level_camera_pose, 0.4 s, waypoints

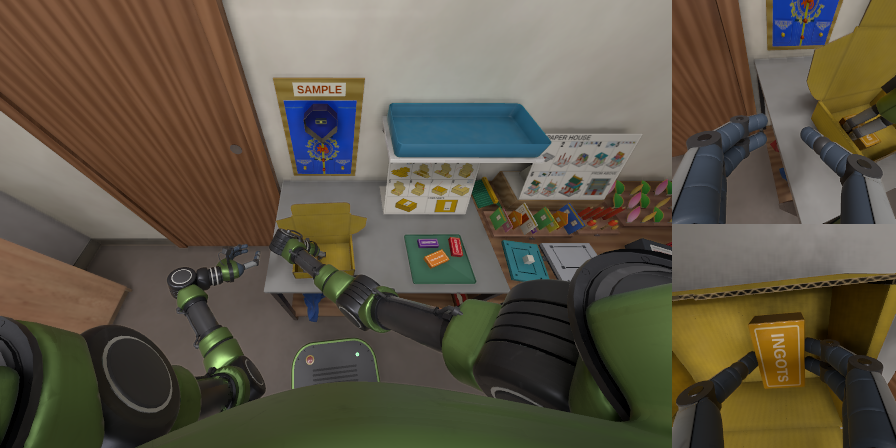R -106 891 396, 1 99 17, -100 1 -4, 45, tips 0 -34 145, 12 28 146, -12 27 147. L -323 773 369, 30 50 81, 94 0 -34, 36, tips 0 27 145, 12 -26 146, -12 -26 147. Base. Head -6 57. Camera 1725, 0 84 54, 100 0 0
R473723349501599517400501496045t500500500i500500500m500500500 L419693342530550581594500466036t500500500i500500500m500500500 B500500500 E500500

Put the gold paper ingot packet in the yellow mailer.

R474730349503599514400503496030t500502500i500498500m500498500 E501500
